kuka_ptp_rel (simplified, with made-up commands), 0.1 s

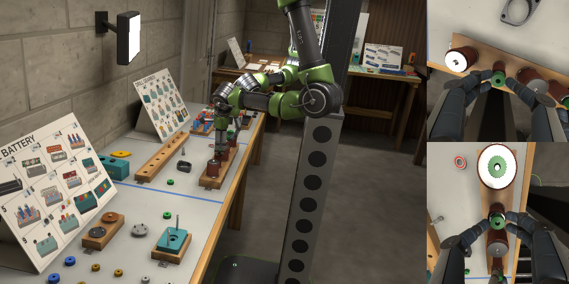R joints -57 -31 118 -33 -64 -121, 242 -68 106, -2 -1 -100, -99 -10 2, 26, tips 0 -22 145, 12 21 146, -12 21 146. L joints -24 -34 120 33 -62 121, 239 92 107, -2 2 -100, 27 -96 -2, 21, tips 0 21 144, 12 -17 146, -12 -18 146. Torso joints 836. Base. Camera -20 1394 648, 20 -91 -36, -97 -24 8

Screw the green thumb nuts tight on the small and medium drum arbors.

R: PTP_REL {A1 1.85, A2 -0.38, A3 0.11, A4 4.50, A5 2.48, A6 -7.71}
R: GRIP(20.3)
R: SET_thumb({thumb_x 0.0, thumb_y 2.1, thumb_z 0.0})
R: SET_index({index_x 0.0, index_y -2.2, index_z 0.0})
R: SET_middle({middle_x 0.0, middle_y -3.2, middle_z 0.1})
L: PTP_REL {A1 -2.12, A2 -0.28, A3 0.04, A4 -4.96, A5 2.15, A6 8.29}
L: GRIP(22.7)
L: SET_thumb({thumb_x 0.0, thumb_y 2.5, thumb_z 0.5})
L: SET_index({index_x 0.0, index_y 1.1, index_z 1.1})
L: SET_middle({middle_x 0.0, middle_y 1.8, middle_z 1.1})
